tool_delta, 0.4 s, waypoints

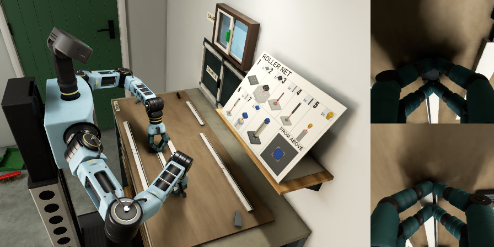R 3 904 764, -10 96 28, -94 0 -33, 0, tips 19 -6 129, 19 7 128, -19 6 129, -19 -6 129. L -84 905 1010, 9 96 -28, 95 0 33, 0, tips 19 8 130, 19 -5 129, -19 -4 129, -19 8 129. Base. Camera 937, 3 60 80, 100 -6 0

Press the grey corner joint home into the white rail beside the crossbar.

R487501504500498500500t499502499i500499500m500497499r500504499 L482499505500498500500t499494498i500507497m500506497r500493497 B500500500
